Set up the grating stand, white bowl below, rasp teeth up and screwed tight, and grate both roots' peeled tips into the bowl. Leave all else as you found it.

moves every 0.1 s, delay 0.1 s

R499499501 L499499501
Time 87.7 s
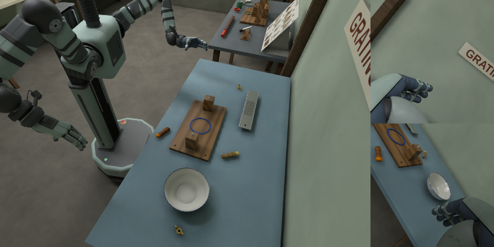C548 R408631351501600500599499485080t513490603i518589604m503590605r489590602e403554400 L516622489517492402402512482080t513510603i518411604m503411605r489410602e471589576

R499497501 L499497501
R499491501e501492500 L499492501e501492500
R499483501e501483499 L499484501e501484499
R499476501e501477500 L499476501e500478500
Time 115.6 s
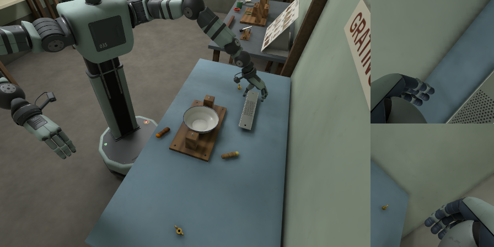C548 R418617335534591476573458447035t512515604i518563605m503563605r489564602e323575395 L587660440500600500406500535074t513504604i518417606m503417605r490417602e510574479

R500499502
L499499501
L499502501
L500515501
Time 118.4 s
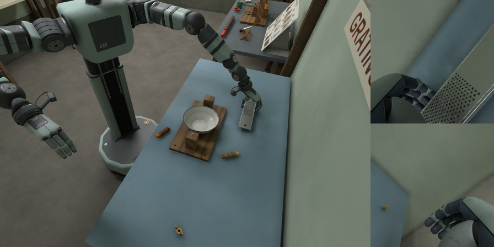C548 R419616335534591476574458447035t512515604i518563605m503563605r489564602e323575395 L587678440500600500407500537055t513496604i518428605m503427605r490428602e512590478

Lt501483499i500511499m500506499r500503500
hold
L499498501t500484499
L499495501i500510500r500503500
L500490501
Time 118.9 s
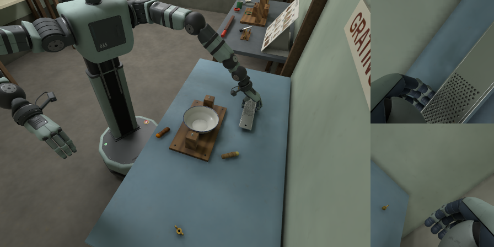C548 R419616335534591476573458447035t512515604i518563605m503563605r489564602e323575395 L587678440500600500407500537053t513494605i518429605m503428605r489428602e512590478

L500481501
L499472501
L499463501
L499460501
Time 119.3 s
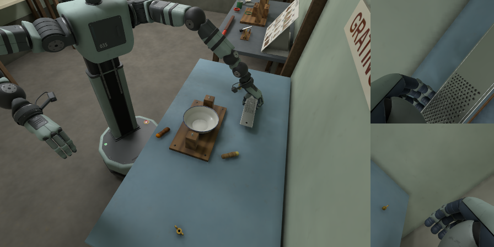C548 R419616335534591476574458447035t512515604i518563605m503563605r489564602e323575395 L587672440500600500407500537053t513494605i518429606m503428605r489429602e511583478

L500473502
L500489502
L500499502
hold
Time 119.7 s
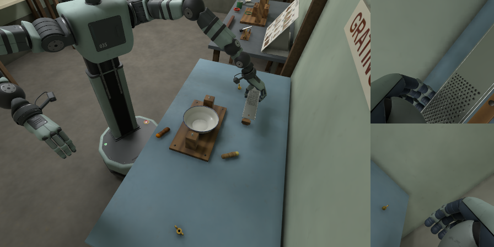C548 R418616335534591476573458447035t512515604i518563605m503563605r489564602e323575395 L587661440500600500407500537053t513494605i518429606m503429605r489429602e510575479

hold
hold
L479491499
L459483497
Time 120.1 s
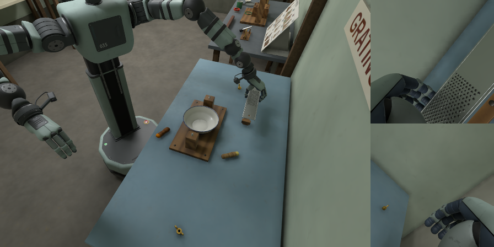C548 R419616335534591476574458447035t512515604i518563605m503563605r489564602e323575395 L587661440500600500407500537053t513494605i518429606m503429605r489429602e510575479

L448477496
L448478497
L450480497500500501500e470467492
L451481497
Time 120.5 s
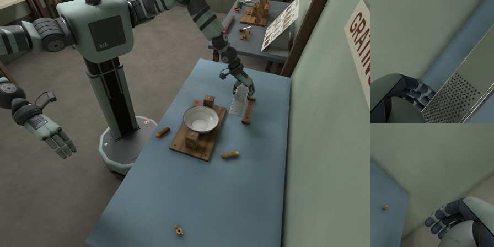C548 R418616335534591476573458447035t512515604i518563605m503563605r489564602e323575395 L568653438500600500407500537053t513494605i518429606m503429605r489429602e500557476

L451481497
L451480497
L451480497
L453481497
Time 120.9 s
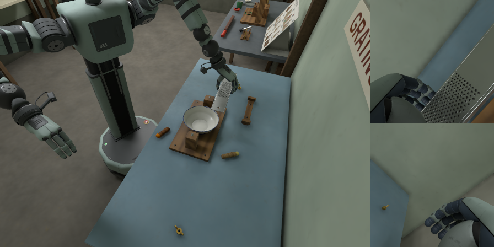C548 R419617335534591476574458447035t512515604i518563605m503563605r489564602e323575395 L547645437499600499407500537053t513494605i518429606m503429605r489429602e486544475

L471488499
L490495501t499483498
hold
hold
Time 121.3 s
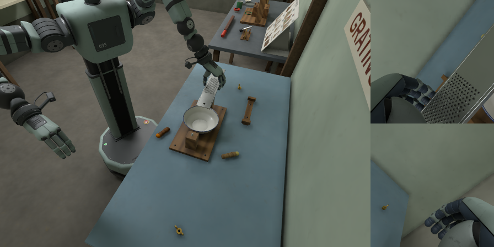C548 R418616335534591476573458447035t512515604i518563605m503563605r489564602e323575395 L534640436500600500407500537053t513494605i518429606m503429605r489429602e476538475

hold
hold
L491504486
L485511472499500500500
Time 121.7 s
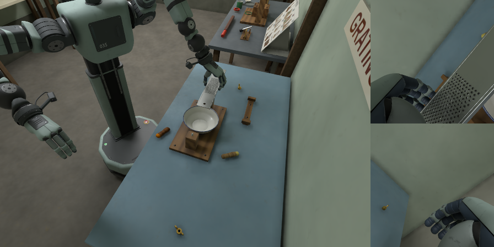C548 R419616335534591476573458447035t512515604i518563605m503563605r489564602e323575395 L534640436499600500407499537053t512495604i518429606m503429605r489429602e476538475

L482514464
L482514464e496518480
L483513467e501518484
L484513470499500500500e504518486
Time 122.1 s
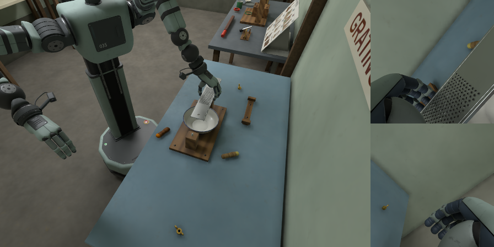C548 R418617334534591476573458447035t512515604i518563605m503563605r489564602e323575395 L527646422499600499407499537053t512495604i518429606m503429605r489429602e473544467

L488514478e507518489
L492515486e506517490
L496517493
L498516498
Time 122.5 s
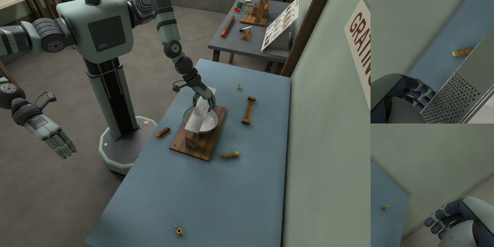C548 R419617335534591476573458447035t512515604i518563605m503563605r489564602e323575395 L522652412499600499407499536053t512495604i518429606m503429605r489429602e475551462

L499510501499501500500
L500503502
hold
hold
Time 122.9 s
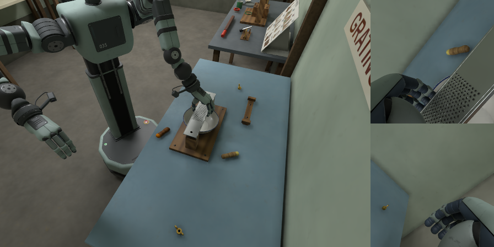C548 R419617335534591476573458447035t512515604i518563605m503563605r489564602e323575395 L521657411499600498407500537053t512495604i518429606m503429605r489429602e476554460

hold
hold
L501499502
hold
hold
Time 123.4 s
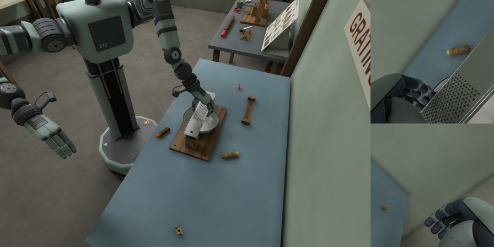C548 R419617335534591476573458447035t512515604i518563605m503563605r489564602e323575395 L521657411499600498407500537053t512495604i518429606m503429605r489429602e476554460

Lt501483499i499509499r501503500
hold
hold
L500500502501499500500
L500502502501499499500
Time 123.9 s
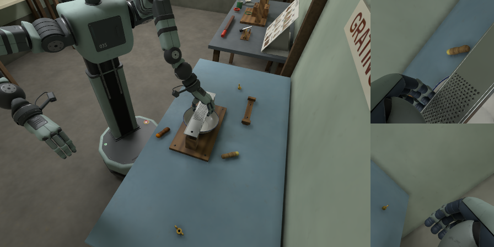C548 R419617335534591476573458447035t512515604i518563605m503563605r489564602e323575395 L521657411499600498407500537053t513495604i517429605m503429605r490429602e476554461

L500502501
hold
L501499501
L502500501
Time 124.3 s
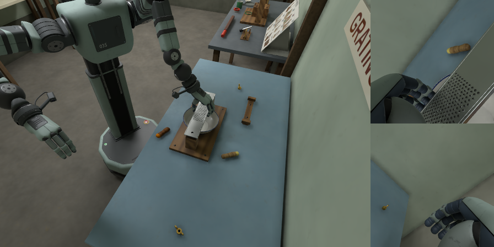C548 R419617335534591476573458447035t512515604i518563605m503563605r489564602e323575395 L522658411500600499407500536053t513495604i517429605m503429605r490429602e476555460

L501500503
hold
L498499502
L497500501
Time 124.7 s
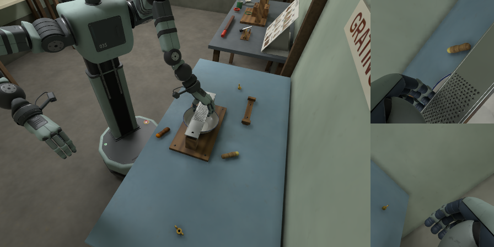C548 R419617335534591476573458447035t512515604i518563605m503563605r489564602e323575395 L522658411500600499407500536053t513495604i517429605m503429605r490429602e476555460

L498500500
L500500499
L501499501
L502499503
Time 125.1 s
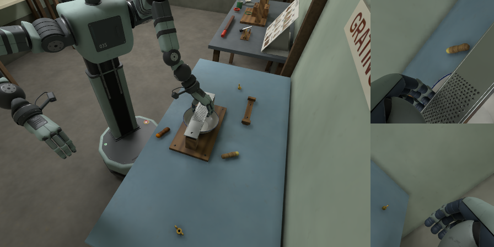C548 R418616335534591476573458447035t512515604i518563605m503563605r489564602e323575395 L521658411500600499407500536053t513495604i517429605m503429605r490429602e476556459

L501499503
L500500502
hold
hold
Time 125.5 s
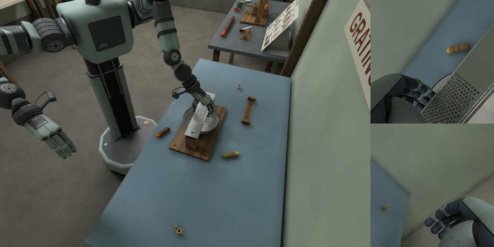C548 R419616335534591476573458447035t512515604i518563605m503563605r489564602e323575395 L522658411500600499407500536053t513495604i517429605m503429605r490429602e476556460

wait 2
L500499501500500501500
L501499501500500502500
L502500501
L502500502
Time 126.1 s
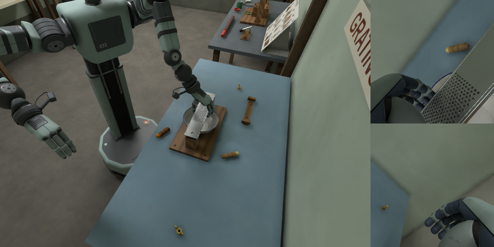C548 R418617335534591476573458447035t512515604i518563605m503563605r489564602e323575395 L522658411498600499407499537053t513495604i517429605m503429605r490429602e476556460

L500499503
L499498504
L497499503
L498500501
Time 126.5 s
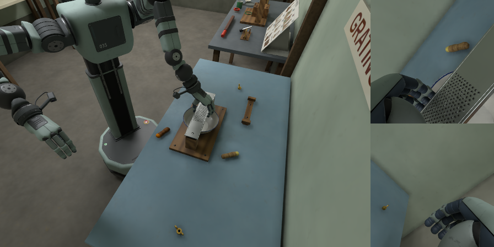C548 R419617335534591476573458447035t512515604i518563605m503563605r489564602e323575395 L522659411498600499407498537053t513495604i517429605m503429605r490429602e477556460

L498500499t498483499r499502500
L500499498
L502499498
L503499500
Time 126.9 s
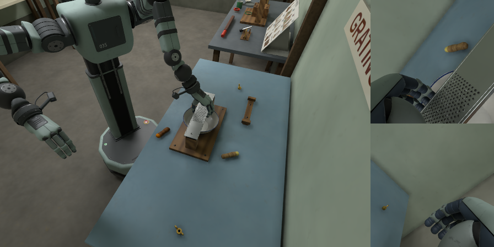C548 R419616335534591476573458447035t512515604i518563605m503563605r489564602e323575395 L521659411498600499407498536053t513495604i517429605m503429605r489429602e476556460

L503500502500500500500
L502499504
L500499506
L498499506
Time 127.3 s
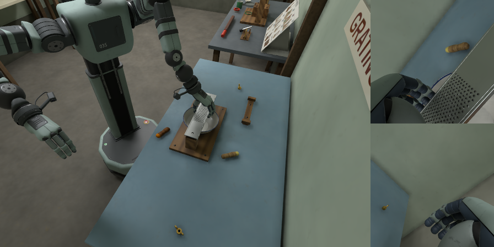C548 R419617335534591476573458447035t512515604i518563605m503563605r489564602e323575395 L522659411498600499407498536053t511495604i517429605m503429605r489429602e477556460

L496500504
L496500502
L496499500
L497500499t501485499i500511500
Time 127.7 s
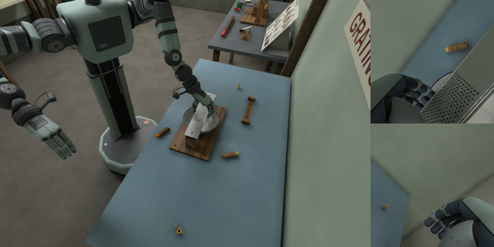C548 R419617335534591476573458447035t512515604i518563605m503563605r489564602e323575395 L522659411498600499407499536053t512494605i517428605m503428605r489428602e476556460

L499500501
L500500502
hold
hold
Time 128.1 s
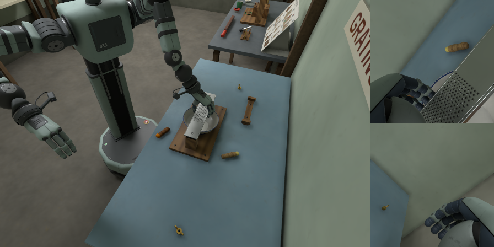C548 R419616335534591476573458447035t512515604i518563605m503563605r489564602e323575395 L522659411498600499407499536053t512494605i517428606m503428605r489428602e477556460

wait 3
L500499501
L501499501
L501500502
L501499503
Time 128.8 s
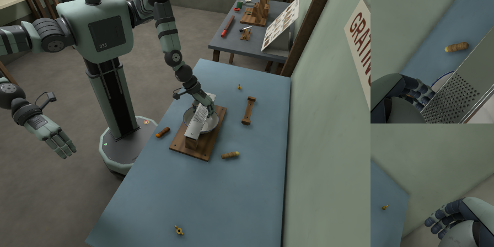C548 R419617335534591476573458447035t512515604i518563605m503563605r489564602e323575395 L522659411498600499407498537053t512494605i517429606m503428605r489428602e477556460

L499499504
L498499503
L497499501
L497499500
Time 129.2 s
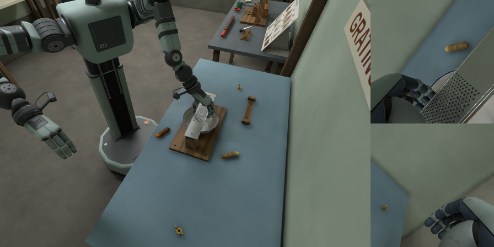C548 R419617335534591476574458447035t512515604i518563605m503563605r489564602e323575395 L522659411498600499407499536053t512494605i517428606m503428605r489428602e477556460

L498500499
L499500498
L501499499
L503499502
